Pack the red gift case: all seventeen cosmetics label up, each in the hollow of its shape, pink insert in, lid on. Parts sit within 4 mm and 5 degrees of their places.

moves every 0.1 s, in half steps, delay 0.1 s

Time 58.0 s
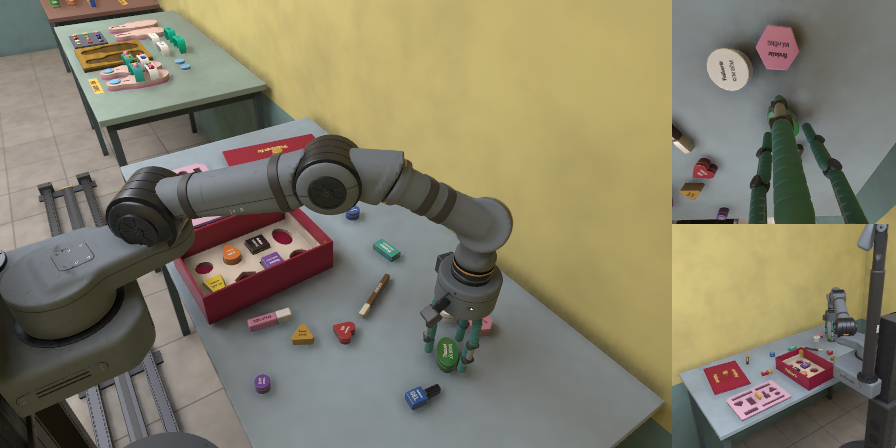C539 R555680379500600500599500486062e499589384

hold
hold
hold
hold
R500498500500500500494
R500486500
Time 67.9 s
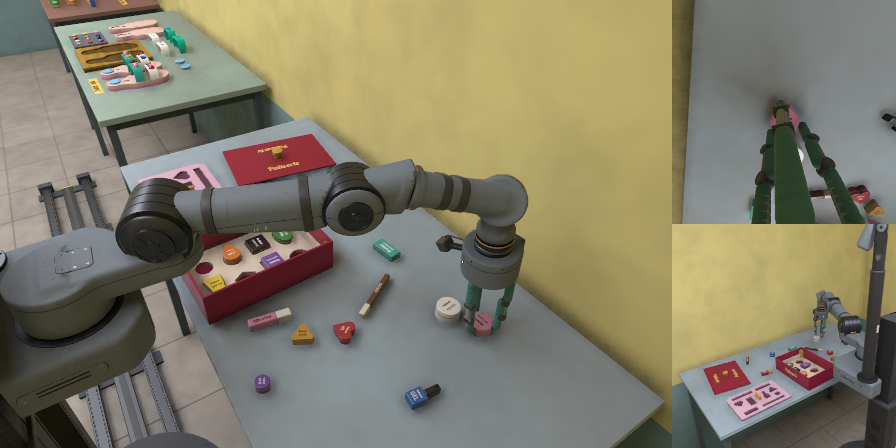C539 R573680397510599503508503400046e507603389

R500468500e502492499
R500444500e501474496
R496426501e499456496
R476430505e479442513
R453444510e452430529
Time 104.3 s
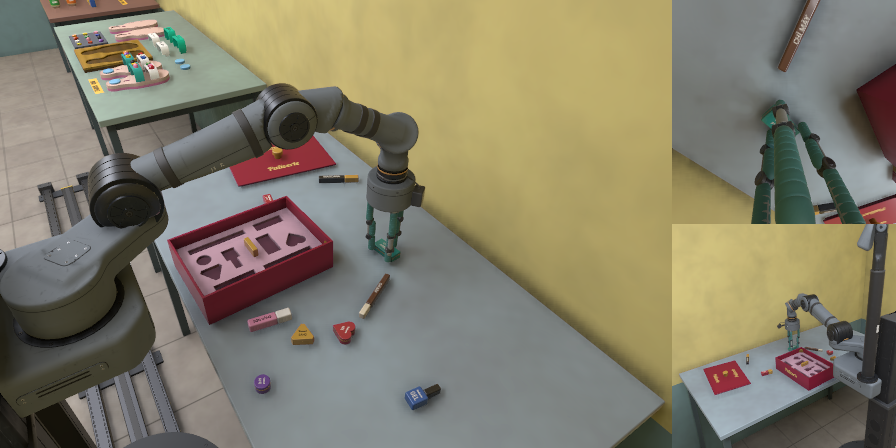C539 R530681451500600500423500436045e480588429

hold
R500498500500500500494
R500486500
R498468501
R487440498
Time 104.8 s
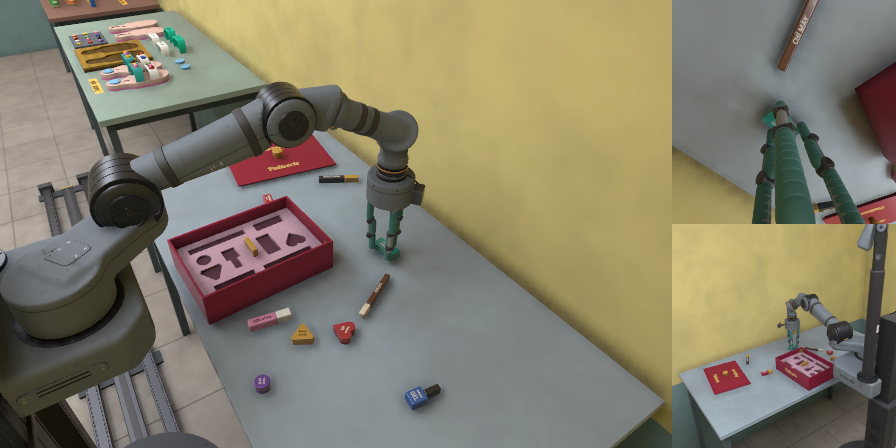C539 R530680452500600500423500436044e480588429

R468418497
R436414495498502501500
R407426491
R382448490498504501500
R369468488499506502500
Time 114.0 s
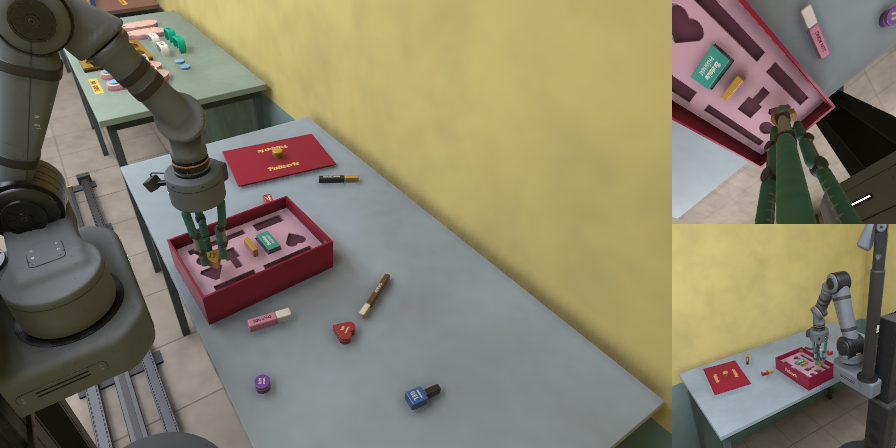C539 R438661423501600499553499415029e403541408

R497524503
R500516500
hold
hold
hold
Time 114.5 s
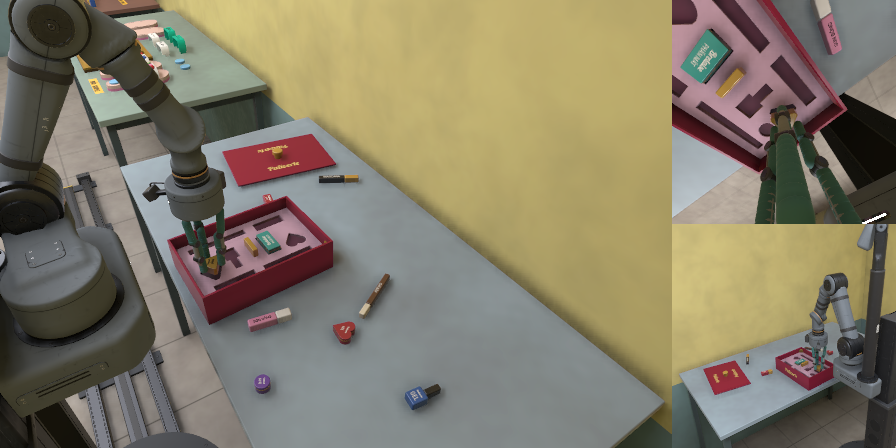C539 R436666424500600500556500417029e407544410

R500500500
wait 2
R500502500
R502506499502500499500
R502510499e501508496
R500510500
R498510499
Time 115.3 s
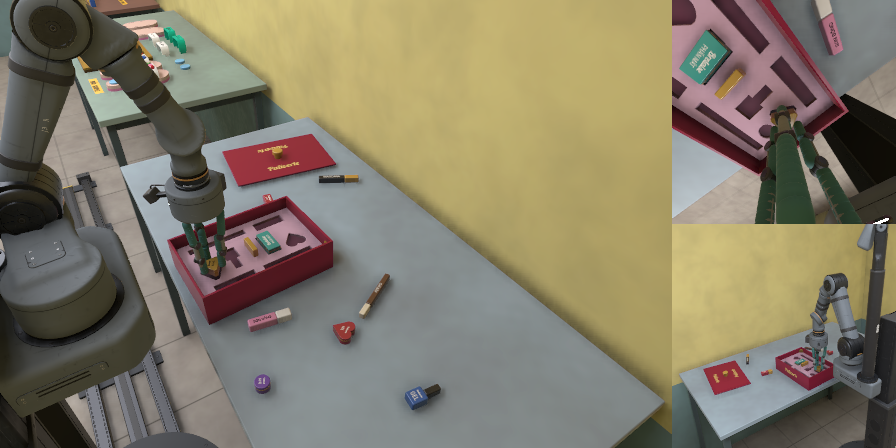C539 R437667424500600500555500417029e407544410

R500510500
R502510499
R500510500
hold
R500502500
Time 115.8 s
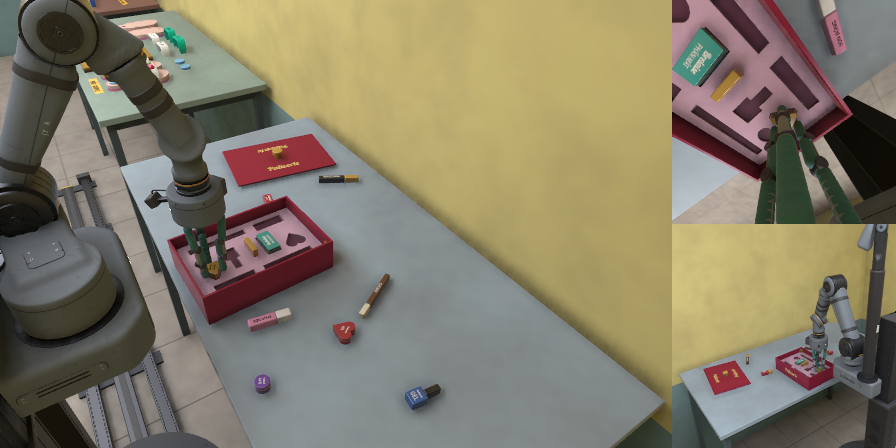C539 R437670424500600500555500417029e409546410

hold
hold
R500500500500500500510
hold
hold
hold
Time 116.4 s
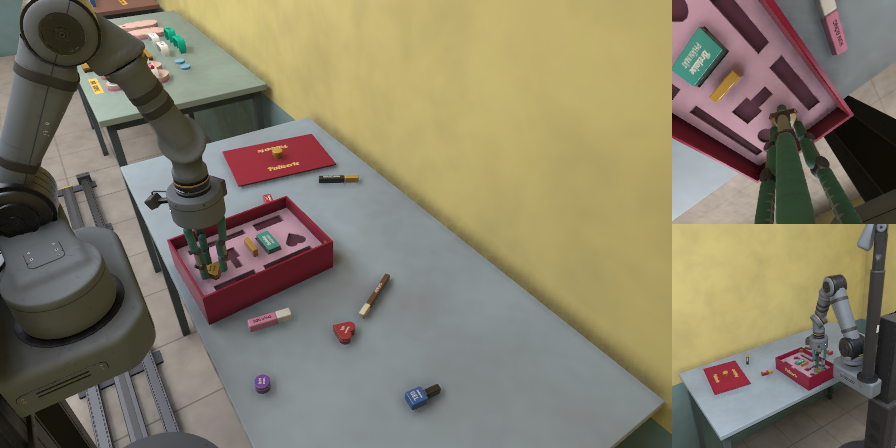C539 R437670424501600500555500417035e409546410

R500494500
R500482500
R504468499
R509460495
R528460483
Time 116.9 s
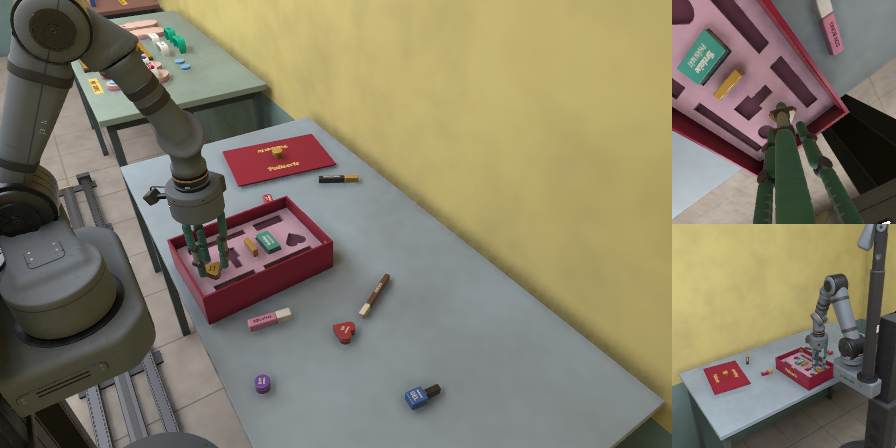C539 R437667424501600501556500417039e406544409

R555470467
R582482448
R603494435
R612500430500498500504
R616502427
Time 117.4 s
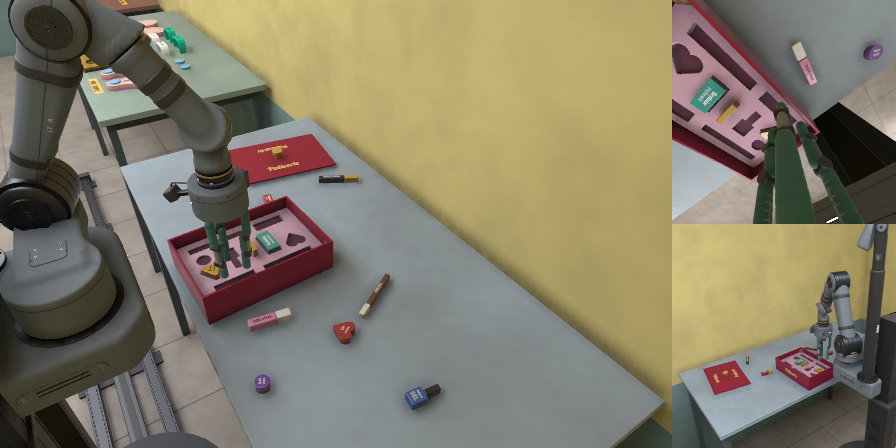C539 R453660413501600501556500417039e414543405

R614502428499500498507
R614504428e585532472
R614506428499500498503
R616506427
R616508429499498498500
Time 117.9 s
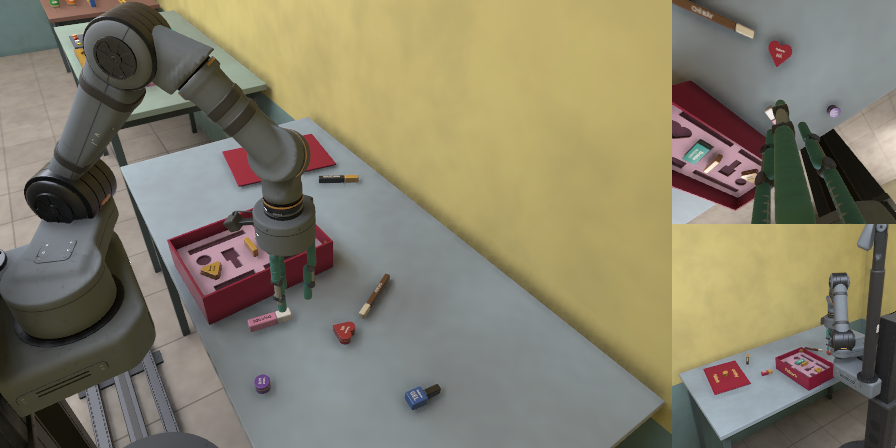C539 R484660393500600501556501417049e438550398

R616510429
R614512429499500498500
R616514427499500498500
R616518429
R612524430
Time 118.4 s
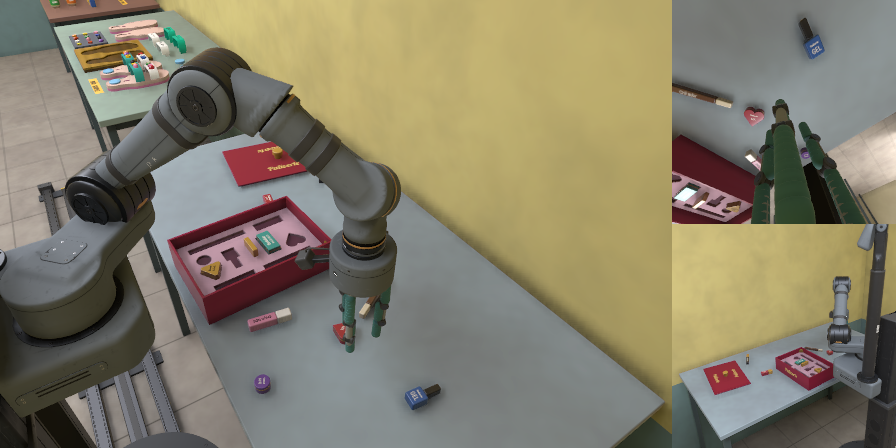C539 R515663373499600501557501418049e465562387

R602530437e583562451
R583536450e567564461
R559536467e546550473
R533532486e529528485
R511524496e509514495
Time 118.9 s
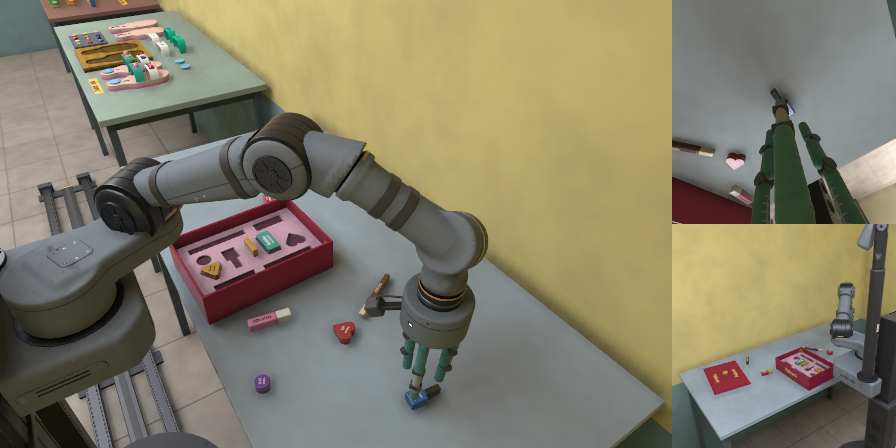C539 R539671357499600501557501418049e487577375

R505510503
hold
hold
hold
hold
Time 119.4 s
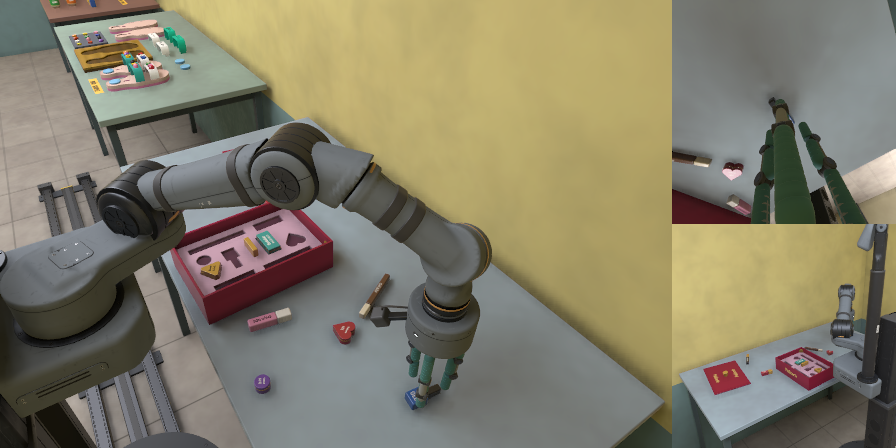C539 R540674357500600500557500418049e488579374

R498510501
R498522499498502501500
R498528499
R500526500500502500500
R500522500
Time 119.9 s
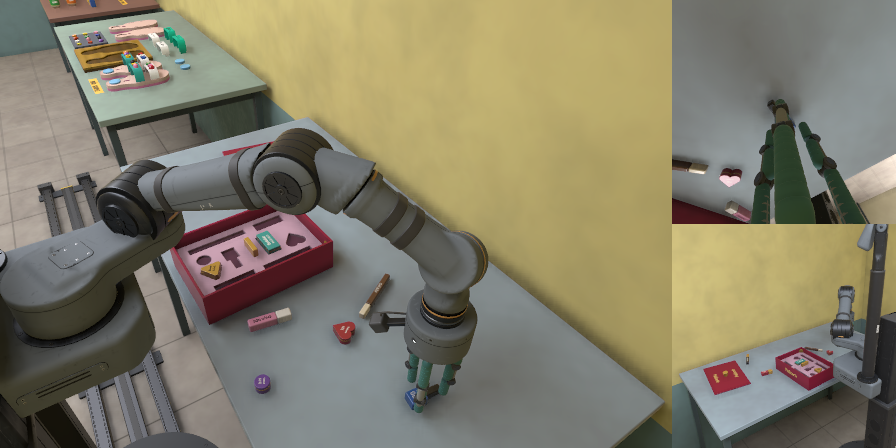C539 R540679357500600500556500417049e488581374

R499516498500500500484
hold
hold
hold
hold
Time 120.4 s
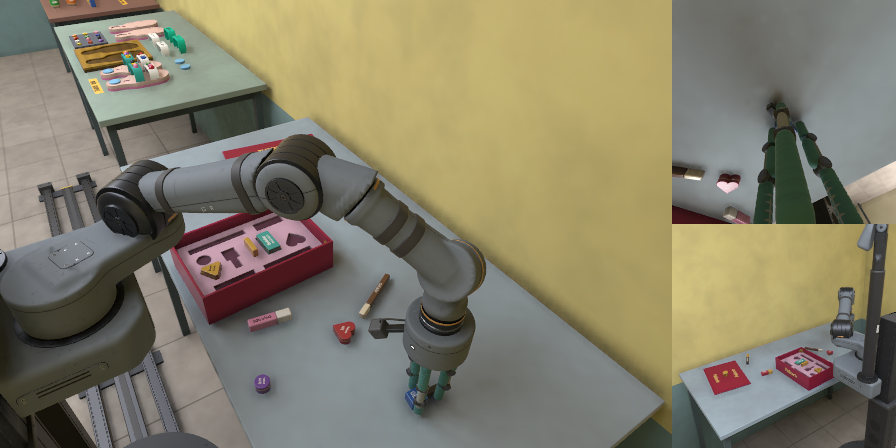C539 R540681356500600500556500417037e489583374

hold
R500498500500500500494
R500486500
R497472503500502500500
R483454513500504500500
R465442528500508500500
R439440548500516500500
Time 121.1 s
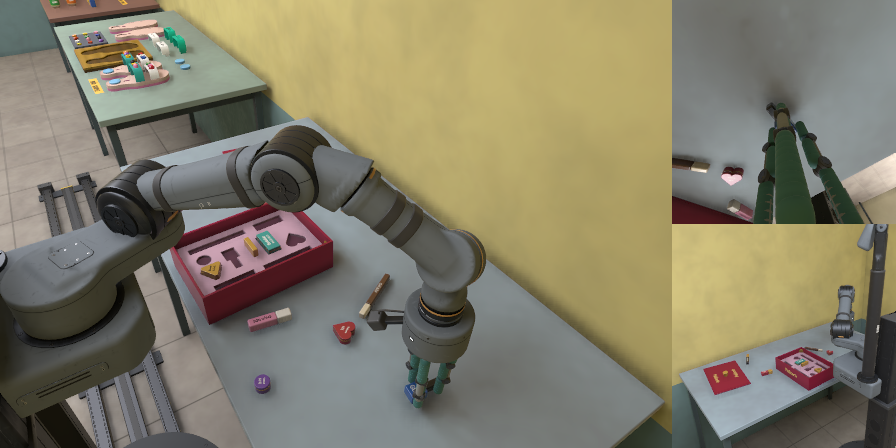C539 R539676358501600500555500416037e487579375

R421446564501524502500
R408456574499534502500
R399466581499540504500
R396474584501544502500e405458552
R394480583501548502500e400464549
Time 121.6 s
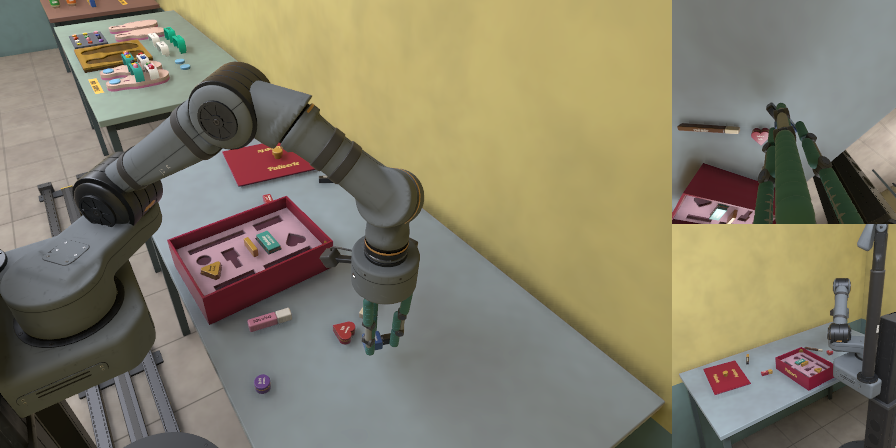C539 R518663375501600500532499405037e466563388

R394484583501552502500
R394486585501554504500
R394490585501554504500
R394492585501554502500
R394494585501554502500
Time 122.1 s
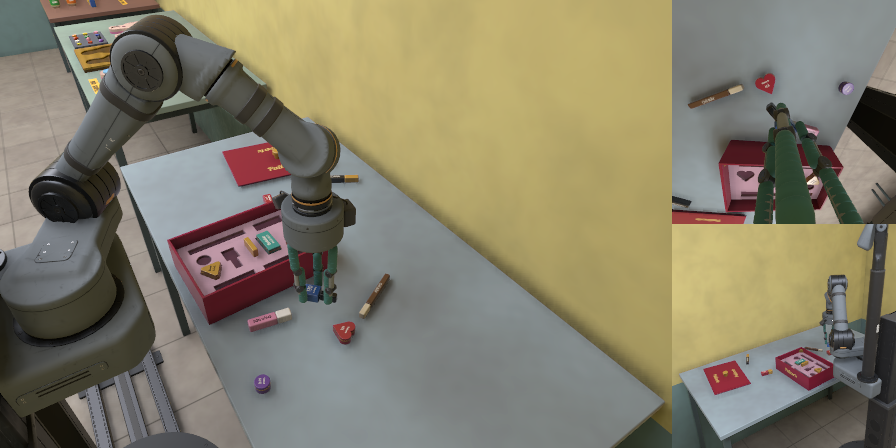C539 R490658397501600500485501401037e440552400

R395494582501552502500
R395496582501548502500
R396498584501546502500
R397500582500540500500
R404506577500534500500e432498519
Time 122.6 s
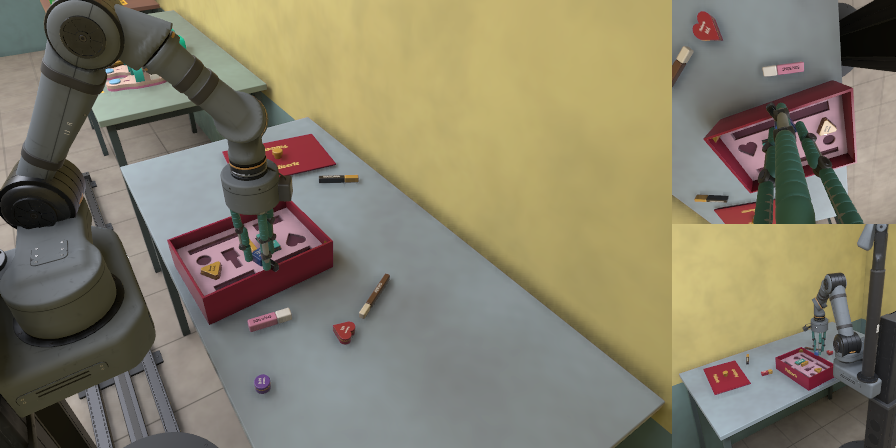C539 R462657420501600500443501418037e418546408

R423522561501526502500e457506517
R446536542502516501500e490510522
R472538523502508501500e506506519
R490530509e512508513
R499516502
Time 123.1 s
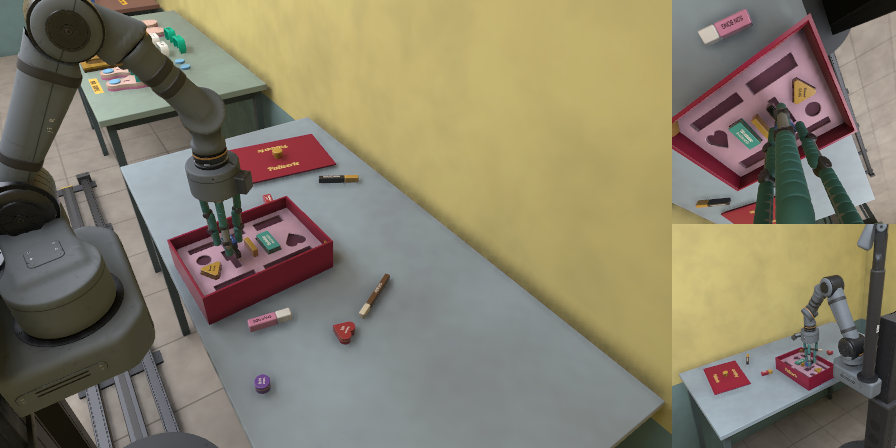C539 R444664435501600500427501431037e409546414

R500506500
hold
hold
hold
R500502500
R500506500
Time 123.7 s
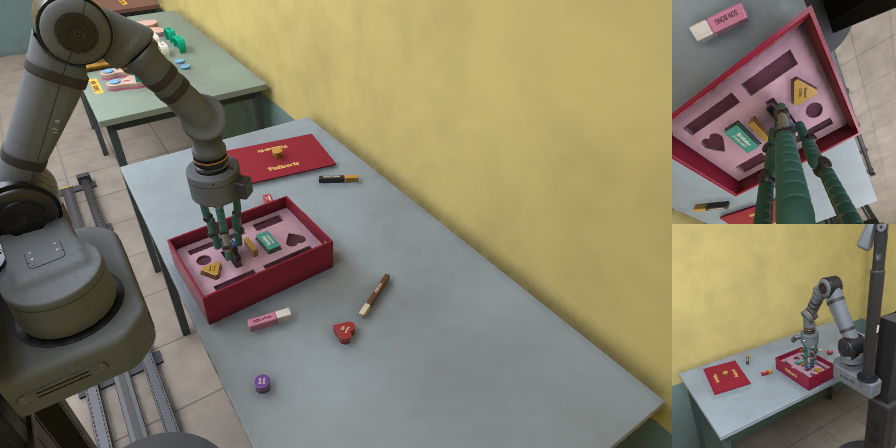C539 R444666435501600500427501431037e410547415

R500510500500502500500
R500510500
R500512500
R500512500
R500510500
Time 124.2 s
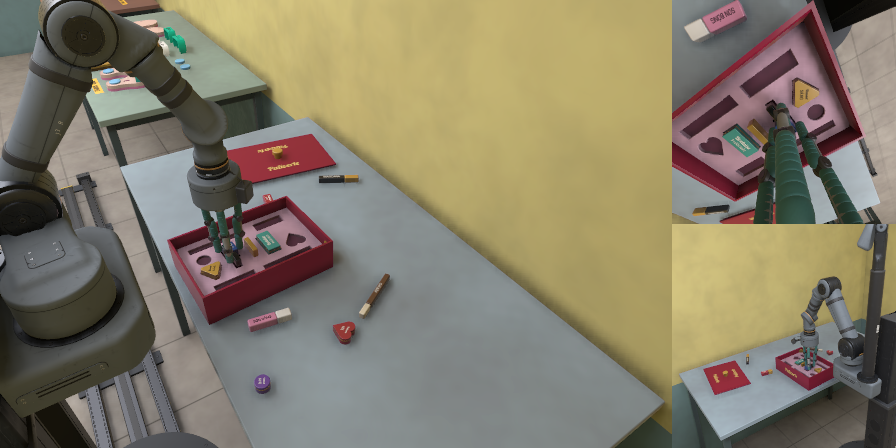C539 R444669435501600500427501432037e412549416

R500510500
R500508500
hold
hold
R500500500498500501510
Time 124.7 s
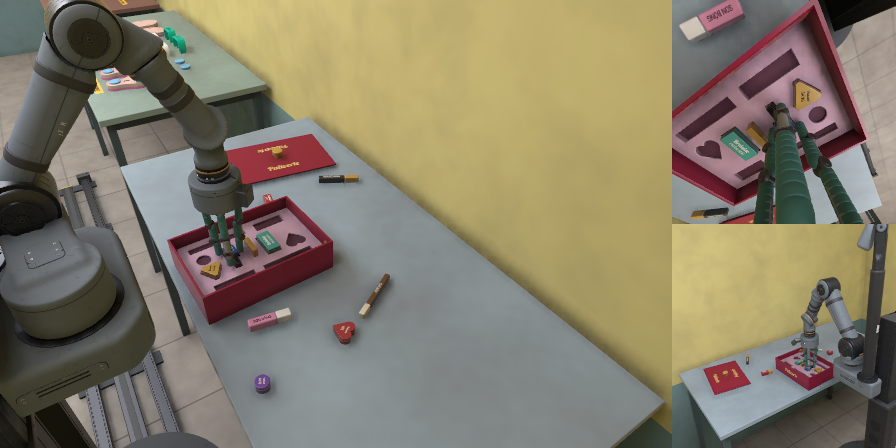C539 R444671435501600501427501432037e413550417

hold
hold
hold
R500498500
R500488500
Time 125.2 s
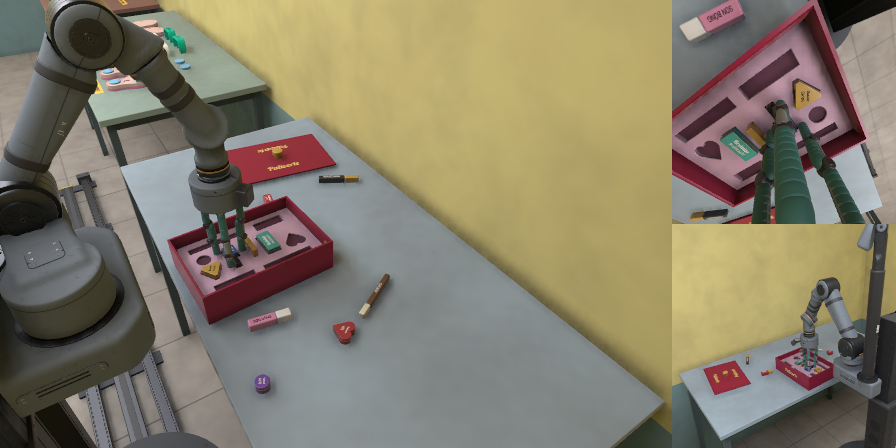C539 R444671435501600500427500432047e413550417

R502474499
R505462496
R514458490500496500500
R535464477500490500500
R559476461500482500500
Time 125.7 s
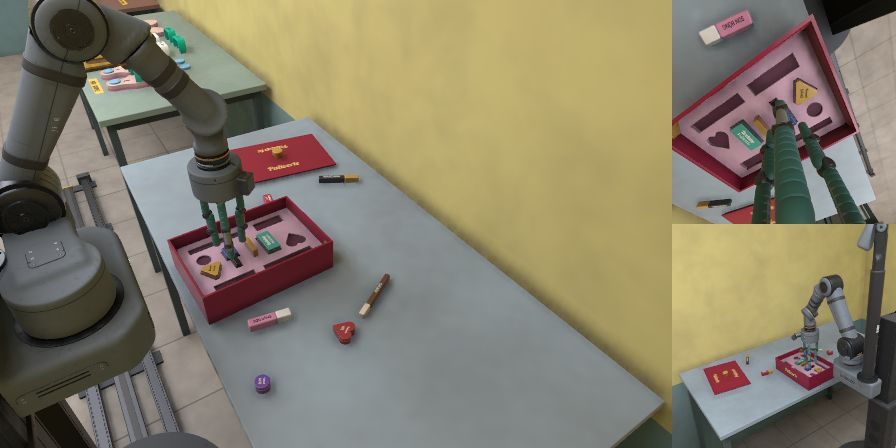C539 R446662434501600500428501430047e410546414

R586488445501468502500
R605498432501456502497
R613502424498448501500
R615502423498442501500
R613506424500440500500e590530473
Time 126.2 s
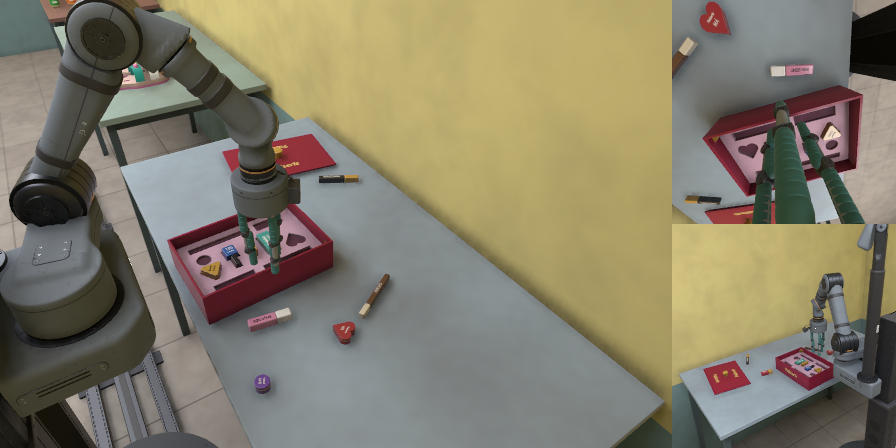C539 R471660416500600500458500409044e425547409

R613512426500442500500
R609522427499448498500
R605532432501454498500
R584544445501468498500
R561550460499480498500
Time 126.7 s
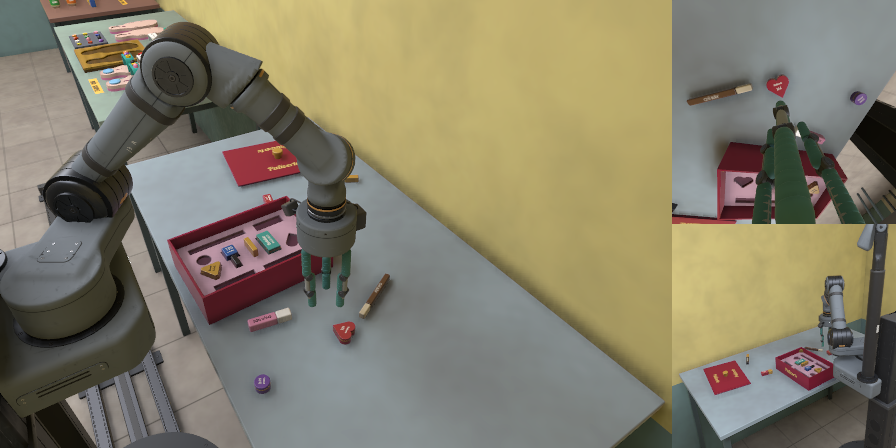C539 R500665397499600500504500400044e450556401

R532544480499490498500
R513532494
R502516501
R501506502
hold
